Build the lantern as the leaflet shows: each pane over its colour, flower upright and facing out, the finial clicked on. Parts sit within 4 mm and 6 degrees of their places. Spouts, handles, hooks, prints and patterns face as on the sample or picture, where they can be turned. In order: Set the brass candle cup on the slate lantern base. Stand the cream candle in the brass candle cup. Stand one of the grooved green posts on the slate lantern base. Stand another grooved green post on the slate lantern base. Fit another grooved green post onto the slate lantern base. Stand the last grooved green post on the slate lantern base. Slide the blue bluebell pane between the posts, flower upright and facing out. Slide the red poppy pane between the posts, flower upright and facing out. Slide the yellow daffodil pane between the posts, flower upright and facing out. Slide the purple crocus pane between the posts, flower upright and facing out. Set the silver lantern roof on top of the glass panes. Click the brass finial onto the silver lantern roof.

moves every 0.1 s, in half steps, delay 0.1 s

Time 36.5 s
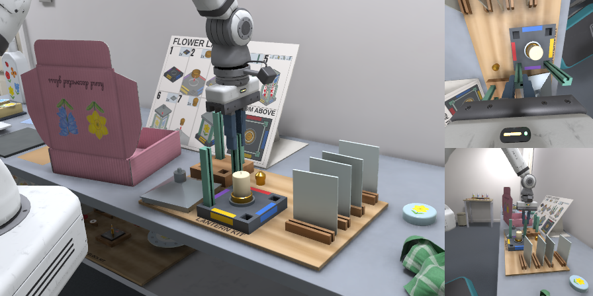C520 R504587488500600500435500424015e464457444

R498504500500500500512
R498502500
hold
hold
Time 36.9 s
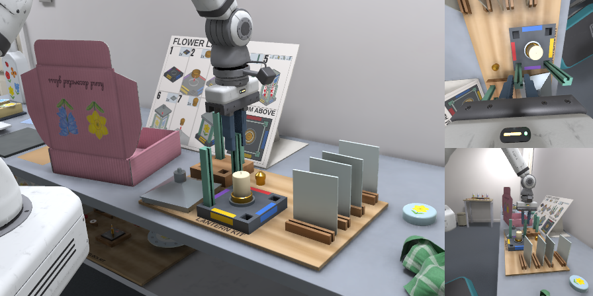C520 R503587488500600500435500424027e463456443

R500496500
R500482500
R500462500500502500505
R500436504
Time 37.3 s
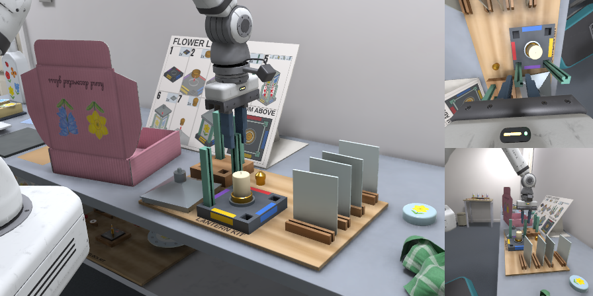C520 R503585488500600500435500424031e463456443

R500418512500500500500
R503424540
R506442570
R506468594500498500500
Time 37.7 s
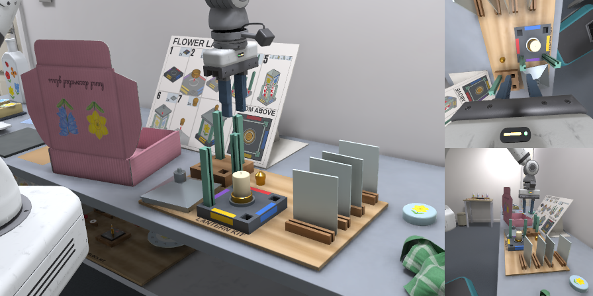C520 R504569494500600500435500424032e458450439

R506490604
R506514598
R506530584
R505538554
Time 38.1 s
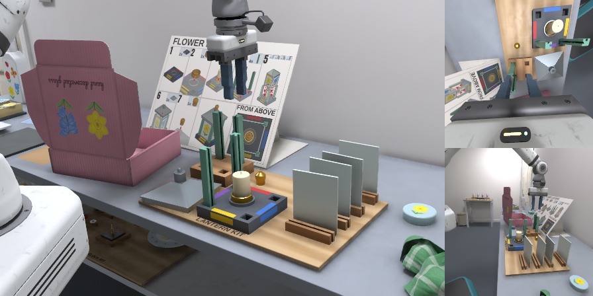C520 R505569514500600500435500424032e459458449

R503536526
R502528508
R500518502
R500512500
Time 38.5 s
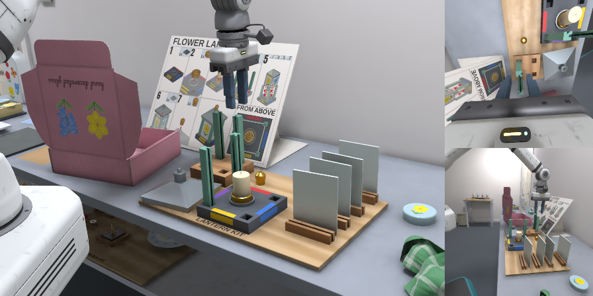C520 R506575520500600500435500424032e461465455

R500508498
hold
hold
hold
R500514500500498500500
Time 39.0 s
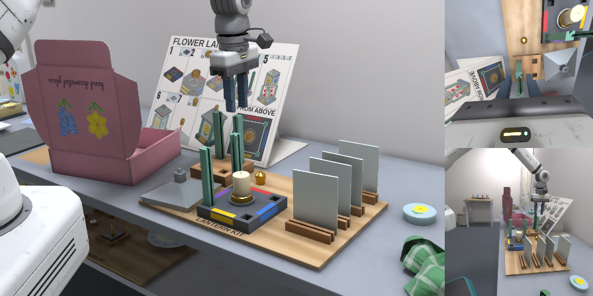C520 R506577520500600500435500424032e462466456

R500528498500496500500
R500536498
R500534500
R500530500
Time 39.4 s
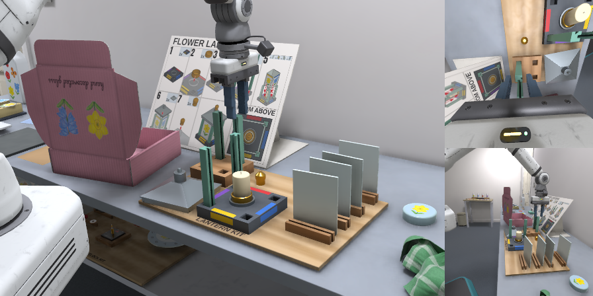C520 R506581520500600500437500423032e463468457

R500520500500500500468
R500512500
R500508500
hold
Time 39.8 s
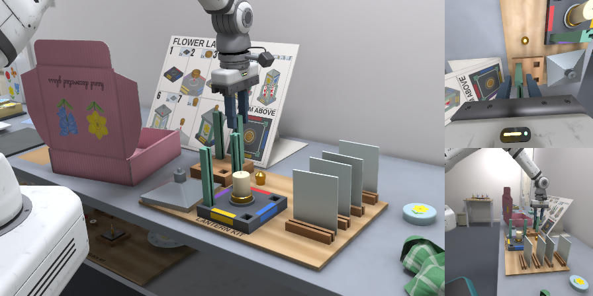C520 R506587520500600500437500423028e464471459

hold
R500500498
hold
hold
hold
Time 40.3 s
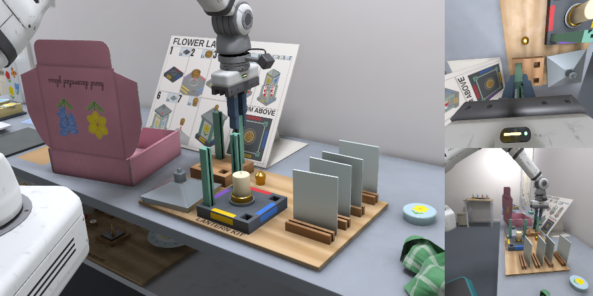C520 R506587519500600500437500423015e464471459

R500486500
R500468500
R500450498
R500440492
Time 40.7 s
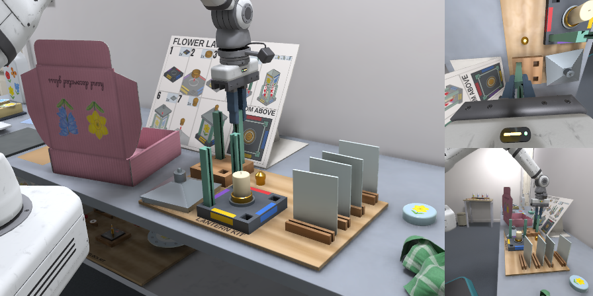C520 R506584520500600500437500423015e463469458

R509438470
R519442444
R526458421500502500500
R530474407
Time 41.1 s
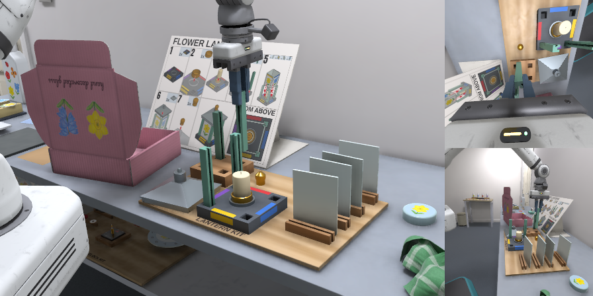C520 R509571511500600500437500423015e461461451

R532486401
R532494399498502500500
R532504401
R532514403
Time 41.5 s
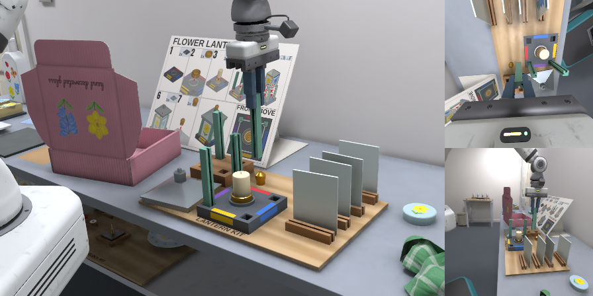C520 R515568490500600500436500424015e463453439

R526528417
R521538436
R513540462
R506536484
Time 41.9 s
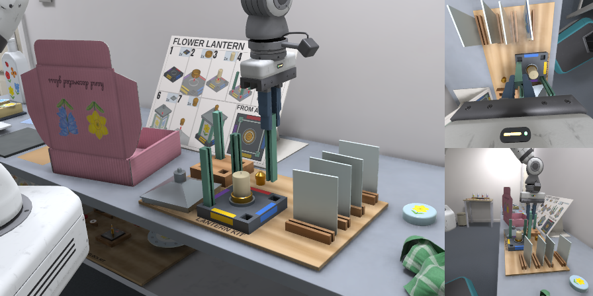C520 R520575474500600500436500424015e467451432

R502526496
R500516500
R500510500
R500508500
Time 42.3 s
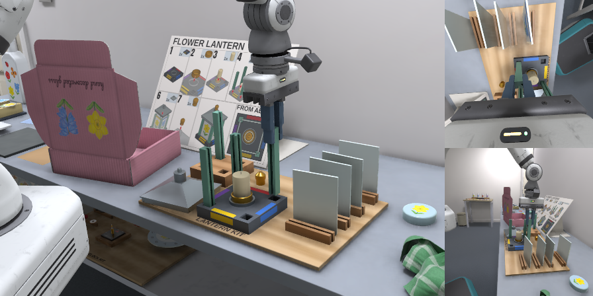C520 R521579473500600500435500424015e469454433

R500504502
hold
hold
hold
R500506500500502500500
